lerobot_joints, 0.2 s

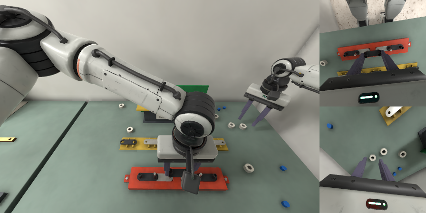R joints 93 46 -99 67 -86 85 -120, 566 -367 58, 0 0 -100, 64 77 0, 48. L joints 108 5 -104 113 103 -72 110, 296 -36 81, 0 0 -100, -10 99 0, 63. Torso joints 309. Base. Camera 153 9 484, 73 8 -68, 11 -99 0
{"right_j1.pos": 92.9, "right_j2.pos": 46.3, "right_j3.pos": -98.5, "right_j4.pos": 67.0, "right_j5.pos": -85.8, "right_j6.pos": 84.9, "right_j7.pos": -120.1, "right_grip.pos": 37, "left_j1.pos": 108.3, "left_j2.pos": 4.9, "left_j3.pos": -103.5, "left_j4.pos": 113.0, "left_j5.pos": 102.7, "left_j6.pos": -72.3, "left_j7.pos": 109.8, "left_grip.pos": 49, "t1.pos": 309.0, "forward.pos": 0.0, "left.pos": 0.0, "turn_left.pos": 0.0}

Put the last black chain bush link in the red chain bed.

{"right_j1.pos": 92.9, "right_j2.pos": 46.3, "right_j3.pos": -98.5, "right_j4.pos": 67.0, "right_j5.pos": -85.8, "right_j6.pos": 84.9, "right_j7.pos": -120.1, "right_grip.pos": 37, "left_j1.pos": 107.8, "left_j2.pos": 4.7, "left_j3.pos": -104.0, "left_j4.pos": 113.0, "left_j5.pos": 102.1, "left_j6.pos": -71.9, "left_j7.pos": 110.0, "left_grip.pos": 39, "t1.pos": 309.0, "forward.pos": 0.0, "left.pos": 0.0, "turn_left.pos": 0.0}
